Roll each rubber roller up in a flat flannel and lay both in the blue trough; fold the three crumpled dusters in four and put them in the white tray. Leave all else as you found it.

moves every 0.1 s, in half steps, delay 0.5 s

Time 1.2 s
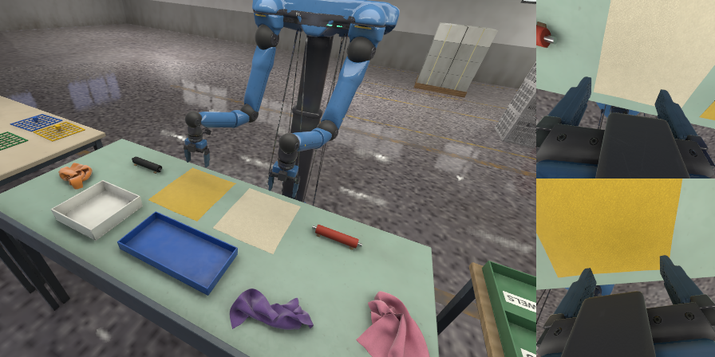C536 R425682524500600500406500533094e484631577 L528671464500600500406500533094e577625525

hold
B502498499
B507493497
B513486495
B519479493
B524473491
B528469489
B530466487
B532464487
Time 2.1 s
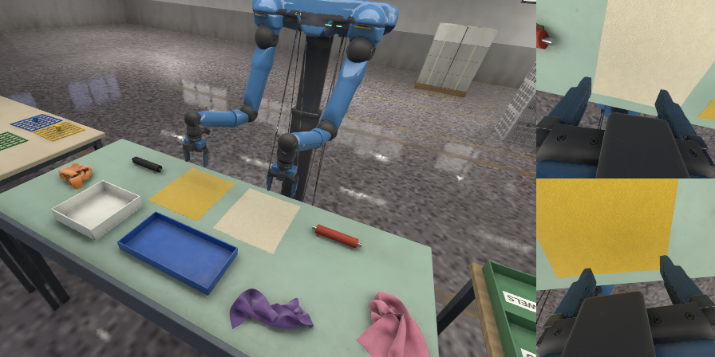C536 R423681524500600500406500533094e482631577 L525671463499600500406500533094e575625525

B532464487
B531465488
B528468489
B525472490
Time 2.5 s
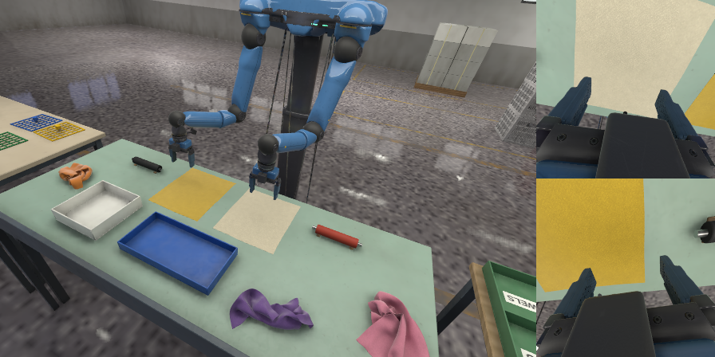C536 R404682522500600500407500536094e468631573 L505671457500600500407500536094e559625518

L503498501 B520478491
B514484494
B508491497
hold
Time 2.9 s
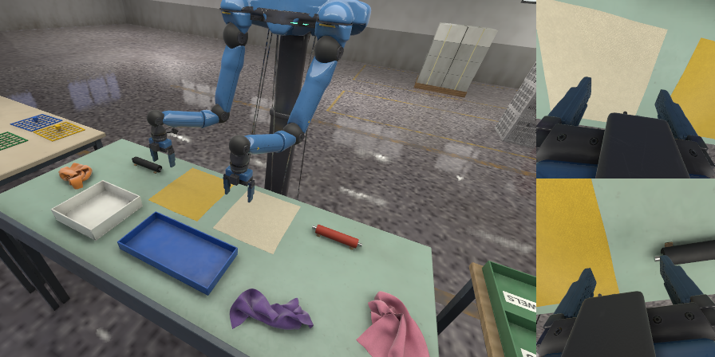C536 R382682520500600500408500540094e447631569 L480671452500600500408500540094e537625510

hold
hold
hold
hold
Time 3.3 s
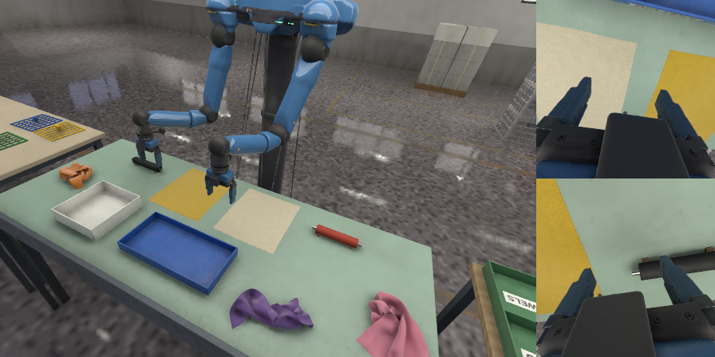C536 R368682519501600500409500542094e434631566 L465671449500600500409500542094e522625506

hold
hold
hold
hold
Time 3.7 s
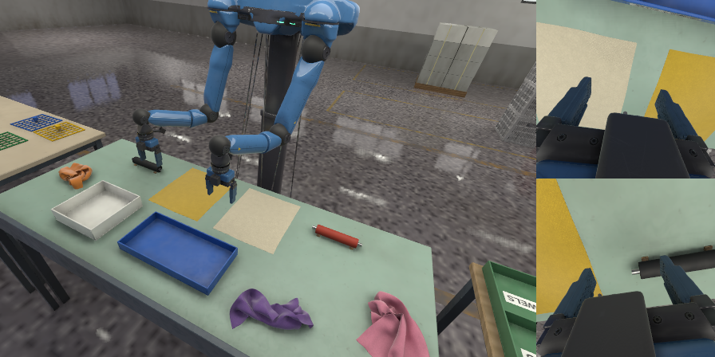C536 R369681519500600500409500542094e433631566 L466671449500600500409500542094e521625505

R496500508500486500500 L541504495500514500500
R488502516500470500496 L579510491500530500496
R485502519500466500500 L591512489500534500500
R485502519500466500494 L591512489500534500494
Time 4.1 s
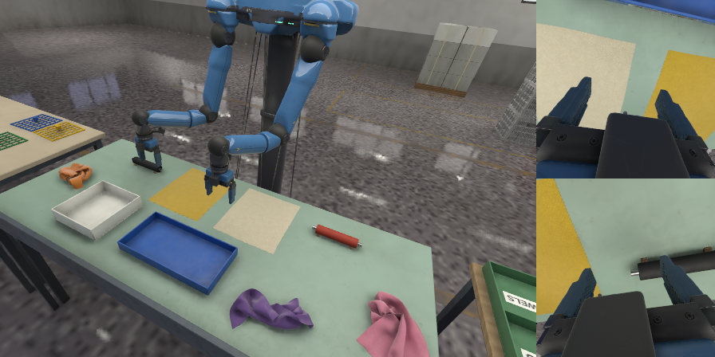C536 R369682519500600500409500542094e433631566 L465671449500600500409500542094e521625505

R485502519500466500500 L591512489500534500500
R485504519500468500500 L591512489499534498500
R487504519500468500500 L591512489499532498500
R487502519501466502496 L591512489500532500496
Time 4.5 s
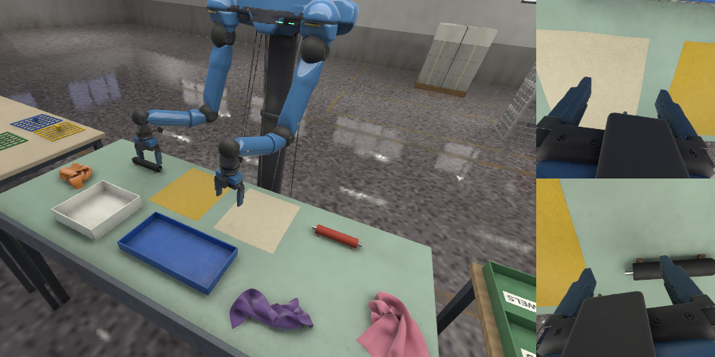C536 R367682521500600500404500528094e433631567 L476672448500600500416500555093e526627507

R485502519501466502500 L591510489500534500500
R485504519500466500500 L591510489499534498500
R485504519500468500500 L591512489499534498500
R487502519500468500496 L591512489499534498496
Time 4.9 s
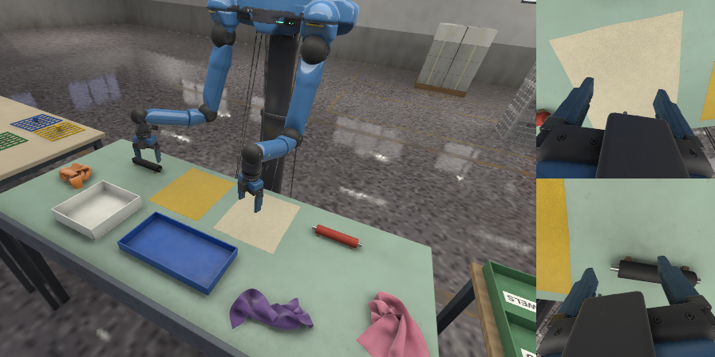C536 R364683526501600500400501503088e432631567 L497675445500600500433500575088e536631512

R487502519500466500500 L589512490499534498500
R485502519500466500500 L589510488499534498500
R485502518501466502500 L591512487499534498500
R485502519501468502496 L591512489500534500496
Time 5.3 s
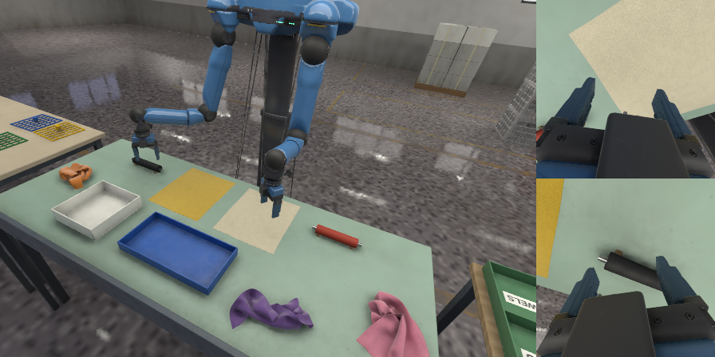C536 R361684530500600500403500477084e431631568 L517677443499600500455500589084e543632517

R487502519500468500500 L591512489500534500500
R487502519500466500500 L591510487499534498500
R485502519500466500500 L591510487499534498500
R485504518500466500496 L591510487499534498496
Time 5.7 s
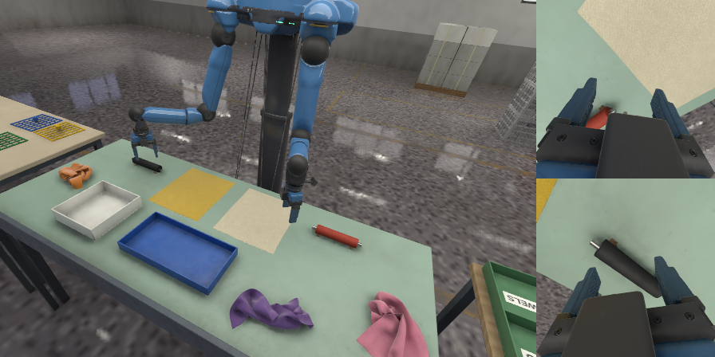C536 R358684534500600500412500452080e429631569 L537680440500600500479500598080e547633519

R485504519501468502500 L591512487499534498500
R487502519501468502500 L591512489499534498500
R487502519500466500500 L591510489499534498500
R487502517500468500500 L585508489499530498500
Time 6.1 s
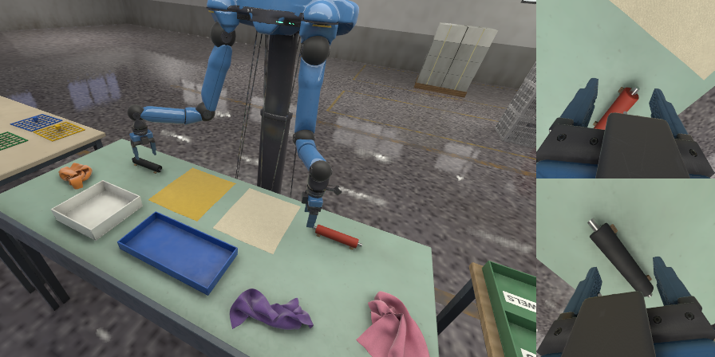C536 R355685538500600500427500431076e428631570 L557683438499600500506500600076e550633517

R493502511500482500500 L550506492500518500500
R497500505500494500497 L516502497500506500497
R498500501500500500497 L500498500499502498497
R498500501500500500497 L498498501499500498497
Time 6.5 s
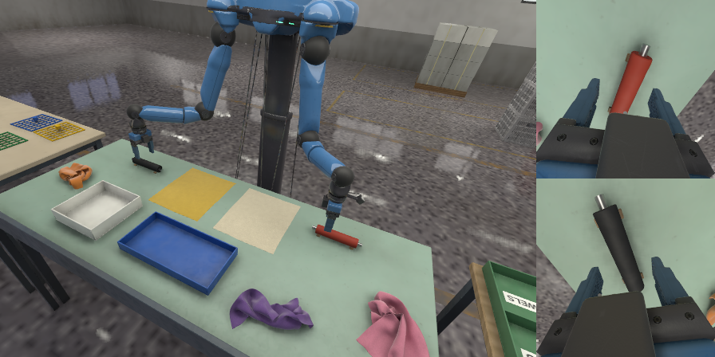C536 R352686542500600500445500417072e427630570 L575685436500600500528500596072e555632513

R500500500500500500497
hold
hold
hold
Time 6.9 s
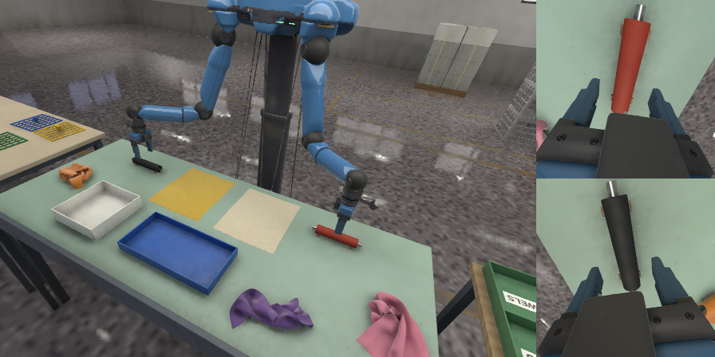C536 R350686544500600500458500409072e426630571 L587687434499600500542500591072e559630509

R500524500 L500524500
R498550501 L499548498
R498562501 L499562498
R498562501501500502496 L500564500500500500496
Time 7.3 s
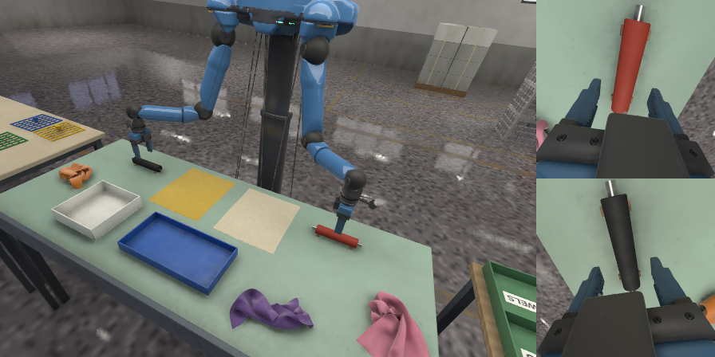C536 R350686544500600500458500409069e425630571 L587687434500600500542500591069e558630509

R500554500 L500554500
R500538500500500500500 L500536500
R501518502 L500518500
hold
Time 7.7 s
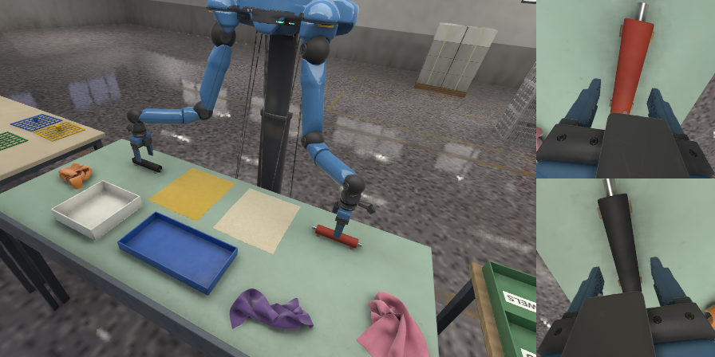C536 R350692544500600500458500409069e425630571 L587692434500600500542500591069e559630509

R500500500
R500500500500500500490 L499500503498500501490
hold
L500500500500500500500
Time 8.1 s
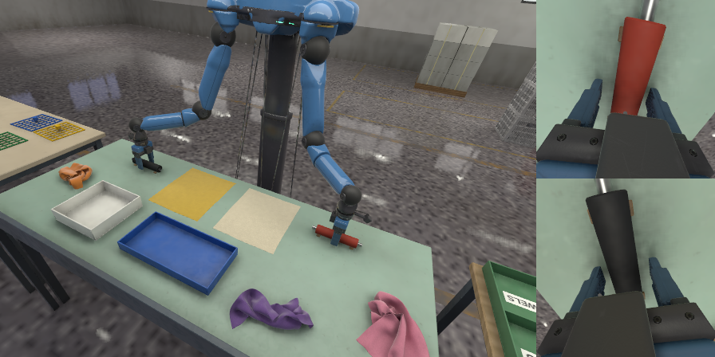C536 R350704544500600500458500409065e424630570 L587704434500600501542499591065e559630507

hold
R500498500500500500489 L500498500500500500489
hold
hold
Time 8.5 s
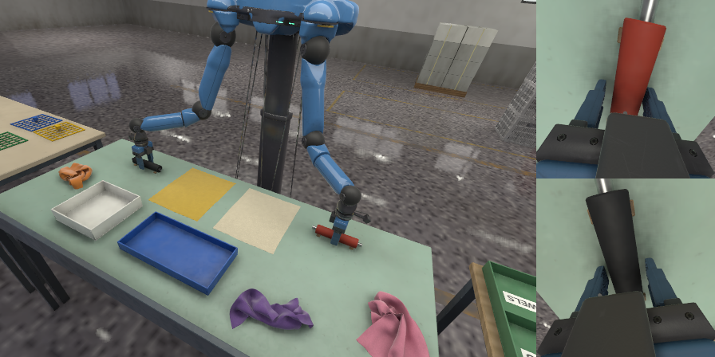C536 R350704544500600500458500409055e424629570 L587705434500600500542500591055e559630508

hold
R500500500500500500494 L499498498500500500494
hold
hold
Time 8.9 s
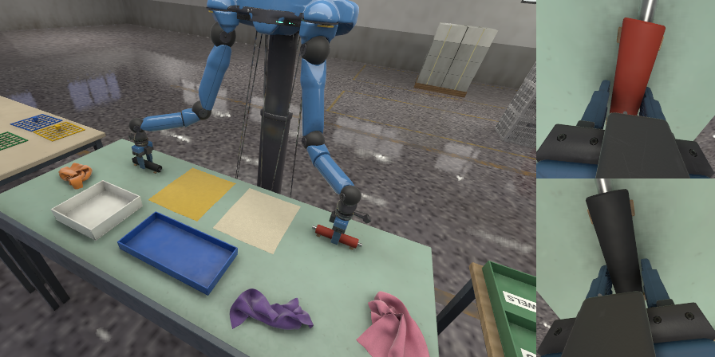C536 R350704544500600500458500409044e424629570 L587705434500600500542500591044e559630508

hold
R499500498500500500493 L499500496500500500493
hold
hold
R499500498500500500504
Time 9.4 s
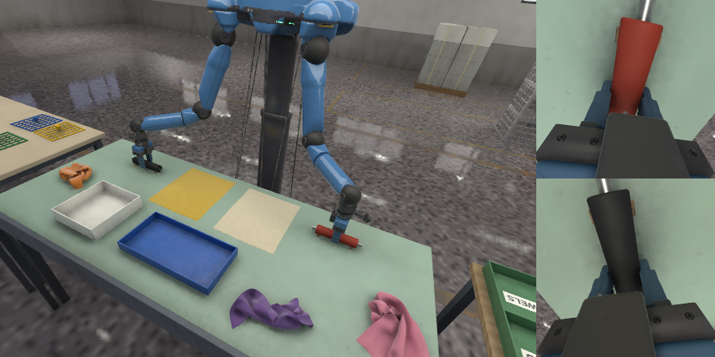C536 R350704545500600500458500409040e424630570 L587705435500600500542500591040e559630508

R499500498500500500490 L498500494498500501490
hold
hold
hold
hold
